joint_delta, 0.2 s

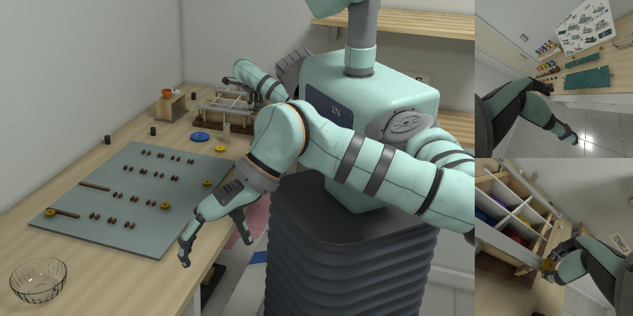R joints -30 27 71 102 61 -138 128, -80 -689 89, 2 5 -100, -84 -54 -4, 19, tips 12 24 104, 19 56 105, 5 55 104. L joints 70 87 -42 113 108 -94 74, 483 315 362, 0 0 -100, -100 0 0, 81, tips 13 10 103, 18 -89 104, 3 -90 105. Torso joints 295. Base. Camera 705 856 828, -37 -80 -48, -91 41 2

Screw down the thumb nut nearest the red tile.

R500500500499500501499485t504516495i499491498m500495498 L500499500500500500500500 B500500500
